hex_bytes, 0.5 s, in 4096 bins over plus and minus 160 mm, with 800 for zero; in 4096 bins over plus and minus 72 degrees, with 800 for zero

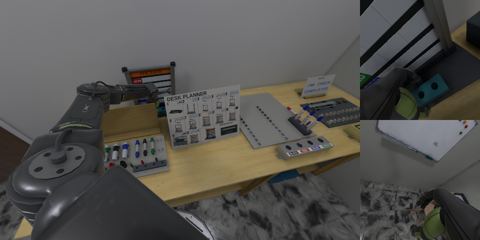R 787 240 -90, 0 100 -1, 93 -1 -36, 46, tips 15 16 124, 24 77 126, 7 77 126, -10 40 66, -22 39 60. L -159 611 645, 3 99 -17, 25 -17 -95, 49, tips 15 -15 124, 24 -78 125, 6 -79 126, -10 -41 61, -22 -40 56. Base. Head 34 48. Camera 655, 0 74 67, 100 0 0

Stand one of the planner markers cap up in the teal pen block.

80080080080080080085780080080080080080080080080080080080080080080080A80A79B8008008007F68007F28008008008008008008008017FF8267FB80280C800800800800800
